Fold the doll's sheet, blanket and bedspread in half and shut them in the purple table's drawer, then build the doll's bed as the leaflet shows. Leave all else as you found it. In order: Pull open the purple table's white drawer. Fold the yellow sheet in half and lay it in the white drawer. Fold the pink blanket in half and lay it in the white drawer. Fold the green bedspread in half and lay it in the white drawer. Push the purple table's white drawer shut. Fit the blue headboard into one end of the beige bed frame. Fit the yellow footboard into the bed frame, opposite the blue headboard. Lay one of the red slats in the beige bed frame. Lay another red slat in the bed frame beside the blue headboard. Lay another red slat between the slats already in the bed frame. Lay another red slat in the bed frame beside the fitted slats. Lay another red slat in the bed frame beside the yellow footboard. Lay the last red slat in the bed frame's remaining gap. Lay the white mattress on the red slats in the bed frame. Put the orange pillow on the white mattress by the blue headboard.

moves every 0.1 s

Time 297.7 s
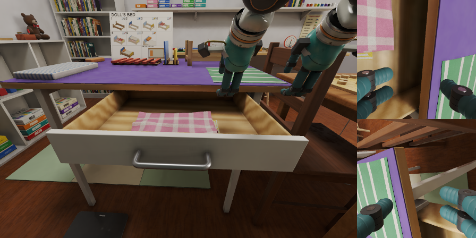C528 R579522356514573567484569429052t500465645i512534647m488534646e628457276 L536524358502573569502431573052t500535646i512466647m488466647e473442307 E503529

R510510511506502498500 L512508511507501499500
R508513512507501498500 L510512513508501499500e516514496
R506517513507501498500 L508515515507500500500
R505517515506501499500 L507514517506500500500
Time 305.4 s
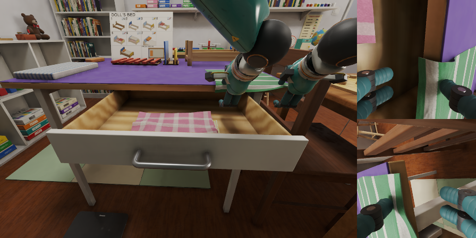C528 R586535368520561577485579441052t500465645i512534647m488534646e625467280 L542536369503560580502420560051t500534645i512466647m488466647e482458305 E503529

hold
hold
Rt500502500
hold
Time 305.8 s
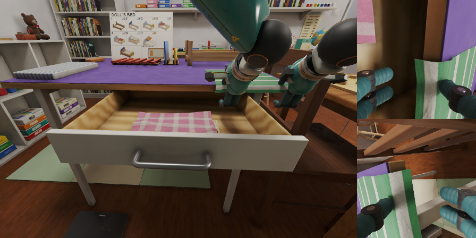C528 R586535368520561577485579441052t500465645i512534647m488534646e625467280 L542536369503560580502420560051t500534645i512466647m488466647e482458305 E503529

Lt500495500
hold
Ri500488500m500488501
Ri500485499m500485499
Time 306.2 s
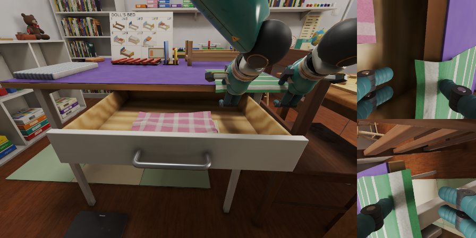C528 R586535368520561577485579441047t500465646i512529647m488530647e625467280 L542536369503560580502420560051t500534645i512466647m488466647e482458305 E503529

Ri500484497m500484497
Ri500484496m500483496
Ri500485496m500485496 Lt500495500
Ri500486497m500487497
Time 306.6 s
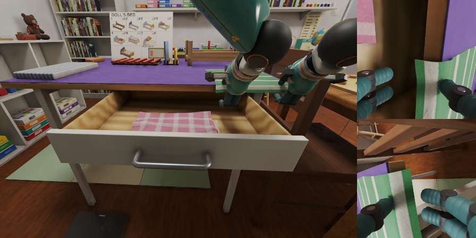C528 R586535368520561577485579441029t500465646i512511643m488510643e625467280 L542536369503560580502420560051t500534646i512466647m488466647e482458305 E503529

Ri500487497m500487497
Ri500489497m500489497 Lt500496499
hold
Ri500496498
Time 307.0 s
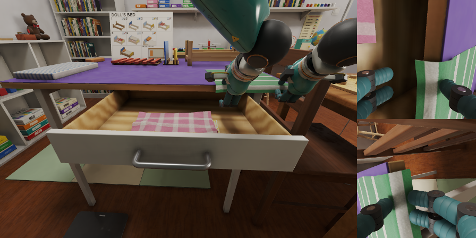C528 R586535368520561577485579441017t500465646i512499640m488499640e625467280 L542536369503560580502420560051t500535645i512466647m488466647e482458305 E503529

Rm500498499
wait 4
Lt500496500
Ri500505504m500505504
Ri500516507m500516507
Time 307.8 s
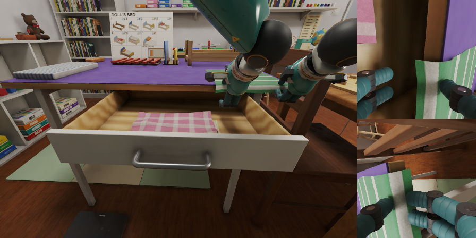C528 R586535368520561577485579441016t500465646i512498639m488498640e625467280 L542536369503560580502420560052t500535645i512466647m488466647e482458305 E503529

Rm500515506 Lt500496500
Ri500514504m500513503
Ri500513502m500512502
Ri500513501m500513501
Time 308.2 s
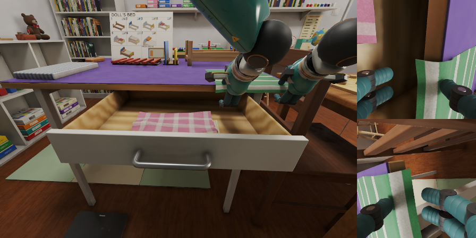C528 R586535368520561577485579441033t500465646i512515646m488514646e625467280 L542536369503560580502420560052t500535646i512466647m488466647e482458305 E503529

Ri500513501m500513501
Ri500512500m500513500
hold
Rm500505500
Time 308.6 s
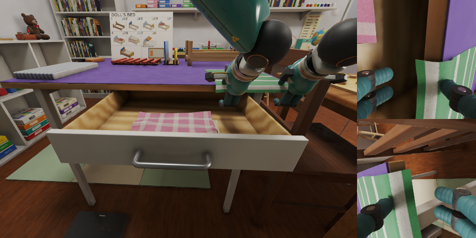C528 R586535368520561577485579441047t500465646i512529647m488529646e625467280 L542536369503560580502420560052t500535646i512466647m488466647e482458305 E503529

hold
hold
R501499501 L500501500t500497499
R501498501500499501500 L500500500498500500500
R500496501 L501498501
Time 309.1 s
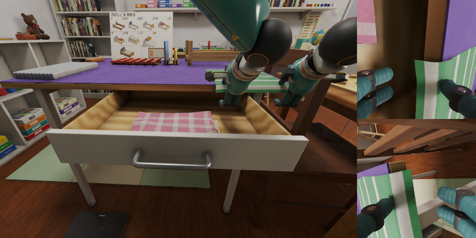C528 R586535368519561577485579441048t500466646i512531646m488531647e625467279 L542536369503561579502421561051t500535645i512466647m488466647e481458305 E503529

R500496501 L500497501498500500500
hold
R500499500499500500500 L500499500t500501501
Lt500502501
